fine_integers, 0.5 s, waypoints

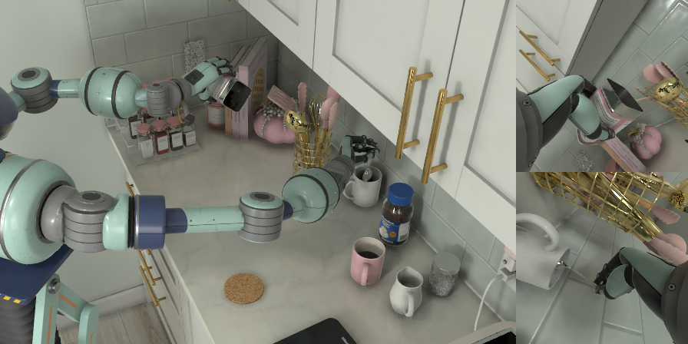R 745 -666 180, 68 -72 -12, 73 67 13, 0, tips 15 39 124, 24 52 126, 5 53 125, -10 44 55. L 629 -267 360, 73 -12 -67, -58 39 -71, 68, tips 15 -8 124, 21 -91 125, 3 -91 125, -13 -91 121. Camera -690 -847 1197, 74 27 -61, 34 -94 0
74525,-66582,17996,7862,15321,-5086,0,1501,3945,12421,2397,5156,12582,518,5291,12493,-1014,4352,5544,62851,-26695,35955,-12759,20542,-7128,6778,1538,-842,12440,2058,-9120,12545,308,-9118,12533,-1267,-9096,12115

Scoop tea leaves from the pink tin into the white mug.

74291,-66690,17793,8105,15138,-5041,0,1779,5747,11721,2173,4231,12268,506,4477,12044,-1012,4356,5538,63048,-26490,35800,-13017,20668,-7314,5297,1658,-4091,11873,1999,-7375,12544,388,-8208,12462,-1228,-8746,12130
